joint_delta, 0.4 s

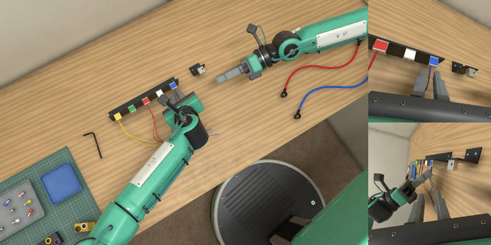R joints 74 50 -96 111 -62 11 21, 573 -49 102, 30 89 -35, 26 -43 -87, 21. L joints 84 39 -105 114 31 -53 -83, 628 78 59, 66 -30 -69, -16 -95 27, 14. Torso joints 633. Camera 404 248 931, 16 -15 -98, -64 -77 1

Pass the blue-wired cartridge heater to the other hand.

R499500501500500501500500 L564551519592569455484525
